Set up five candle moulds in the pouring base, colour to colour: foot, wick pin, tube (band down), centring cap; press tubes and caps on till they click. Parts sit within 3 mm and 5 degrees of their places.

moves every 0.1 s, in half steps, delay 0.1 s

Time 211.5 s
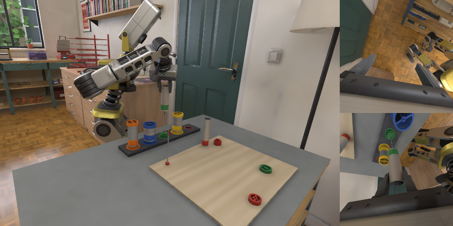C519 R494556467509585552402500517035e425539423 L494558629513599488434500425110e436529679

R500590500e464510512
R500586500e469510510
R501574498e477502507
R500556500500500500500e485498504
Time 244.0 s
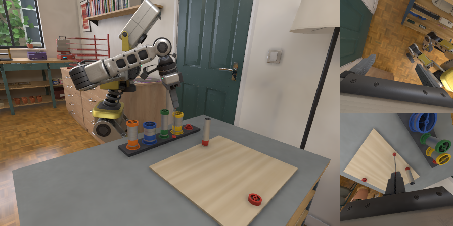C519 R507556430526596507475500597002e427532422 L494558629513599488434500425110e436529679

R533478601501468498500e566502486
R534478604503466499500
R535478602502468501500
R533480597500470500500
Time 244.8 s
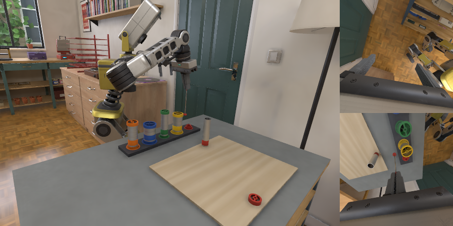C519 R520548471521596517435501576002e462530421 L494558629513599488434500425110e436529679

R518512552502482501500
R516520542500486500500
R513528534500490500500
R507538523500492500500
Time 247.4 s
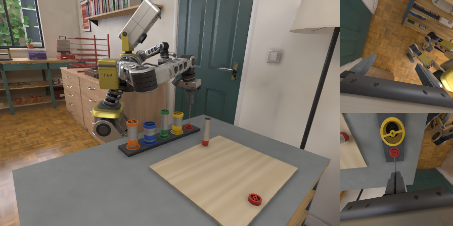C519 R528573494518596521424500565002e475533425 L494558629513599488434500425110e436529679

hold
hold
R501504498500500500500
hold
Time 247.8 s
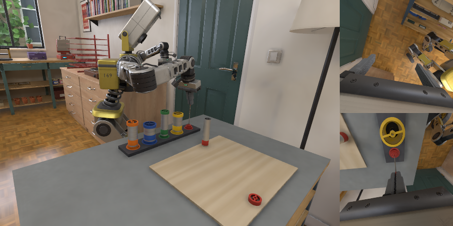C519 R527574493518596521424500565002e474533425 L494558629513599488434500425110e436529679

R500504500
hold
R500502500500500500520
hold
hold
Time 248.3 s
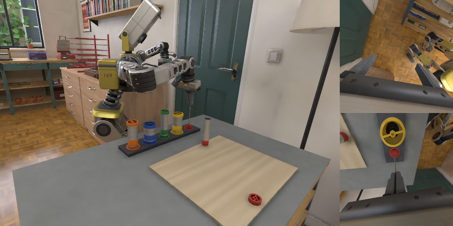C519 R527574493518596521424500565022e474534425 L494558629513599488434500425110e436529679

hold
R500498500
R500490500
R500480500
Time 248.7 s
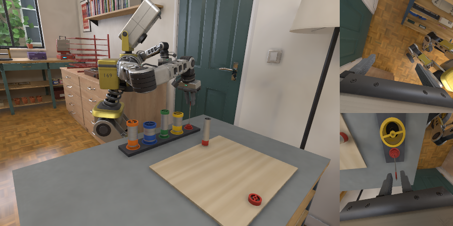C519 R527573493518596521424500565022e474533425 L494558629513599488434500425110e436529679

R500468500
R502462496
R505466485500502500500
R509476471501506498500
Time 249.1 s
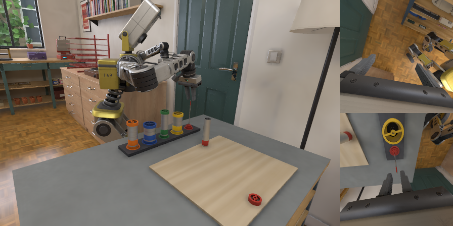C519 R528566492518596521424500565022e475532425 L494558629513599488434500425110e436529679

R516488450503512497500
R522498433504516495524
R525504417504518495500
R527506407505520494500
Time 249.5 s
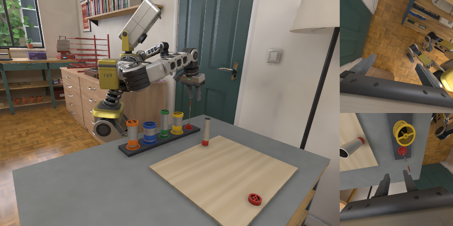C519 R532565478523595522432500573046e465532422 L494558629513599488434500425110e436529679

R530508402505520494500
R529510403505520494500
R528512411503520493500
R523512421503518493500
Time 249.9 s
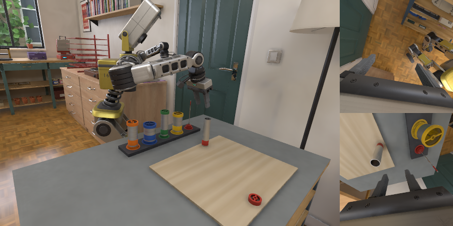C519 R539567457531593521444500583046e456531420 L494558629513599488434500425110e436529679

R519518440503514495500
R511524461501508498500
R506522483501504498500
R503514495
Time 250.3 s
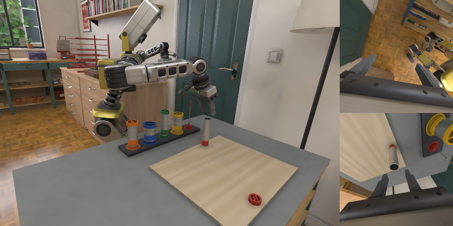C519 R542571447535591521450500587046e453530420 L494558629513599488434500425110e436529679

R500508500
hold
hold
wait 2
R500506500
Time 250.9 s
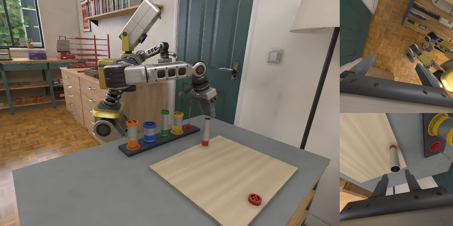C519 R542572447536591521450500587046e452530420 L494558629513599488434500425110e436529679

R498514499
R498526499
R500536500e501506498
R500538500e501506498
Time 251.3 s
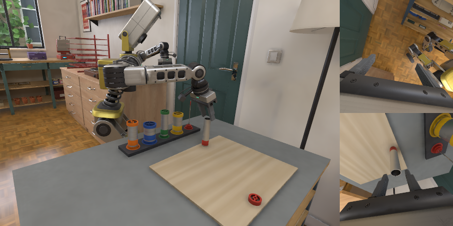C519 R542578447535591520450500587046e452531420 L494558629513599488434500425110e436529679

R499532502e501504498
R499520502
R500512500
R500506500
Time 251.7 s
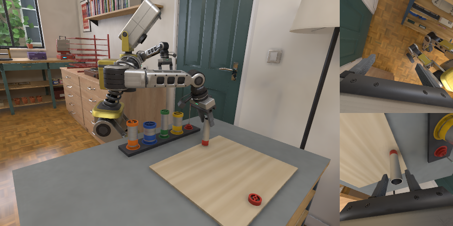C519 R542583447536591521450500587046e452531420 L494558629513599488434500425110e436529679

R500502500
R500500500500500500460
R500500500500500500460
R500500500500500500460
